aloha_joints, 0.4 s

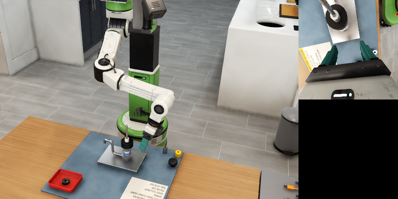R joints -6 76 -96 79 77 -99 -1, 802 322 138, -1 -31 -95, -100 4 0, 69. Torso joints 559. Base. Camera 1951 704 1078, -82 -27 -51, -32 95 2
[-0.096, 1.329, -1.677, 1.385, 1.343, -1.734, -0.025, 0.74, 0.559, 0.000, 0.000, 0.000]

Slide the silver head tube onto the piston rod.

[-0.042, 1.214, -1.691, 1.646, 1.215, -1.573, 0.133, 0.74, 0.561, 0.000, 0.000, 0.000]
